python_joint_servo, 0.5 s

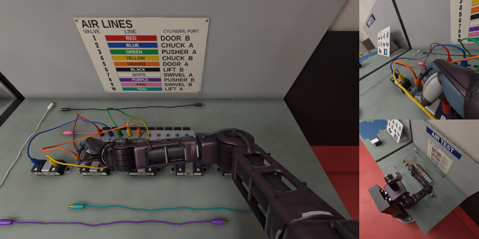R joints 60 0 -94 97 15 -39 120, 364 307 73, -29 78 -55, 94 34 0, 4, tips 14 25 91, 16 46 93, 6 38 53, -8 37 47, -18 35 43. Torso joints 679. Base. Head 0 50. Camera 128 0 535, 64 0 -77, 0 -100 0
arm.servo_j([1.048, -0.002, -1.635, 1.692, 0.255, -0.683, 2.102])
arm.gripper.move(0.004)
arm.move_thumb(0.014, 0.025, 0.091)
arm.move_index(0.016, 0.046, 0.093)
arm.move_middle(0.006, 0.038, 0.053)
arm.move_ring(-0.008, 0.037, 0.047)
arm.move_little(-0.018, 0.035, 0.043)
torso.move(0.679)
base.move(0.000, 0.000, 0.000)
head.move(0.000, 0.872)

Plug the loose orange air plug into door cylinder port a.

arm.servo_j([1.040, 0.002, -1.631, 1.694, 0.245, -0.677, 2.105])
arm.gripper.move(0.000)
arm.move_thumb(0.015, 0.035, 0.087)
arm.move_index(0.018, 0.035, 0.087)
arm.move_ring(-0.009, 0.036, 0.047)
arm.move_little(-0.018, 0.034, 0.044)
head.move(0.002, 0.873)
